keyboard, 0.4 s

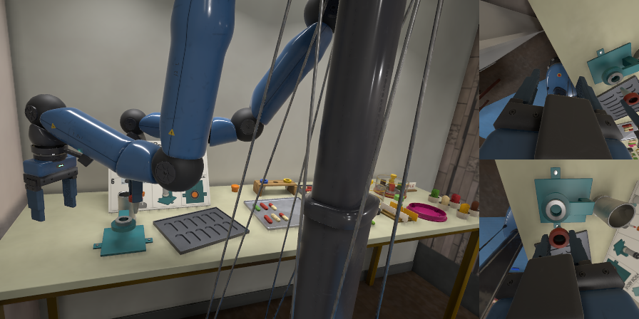R -285 360 819, 1 100 0, -50 0 86, 38. L -404 322 622, 0 100 0, 31 0 95, 72. Base. Camera 1298, 2 26 97, 100 -9 0

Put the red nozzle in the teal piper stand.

R> a21 r1 s23 q2 x6
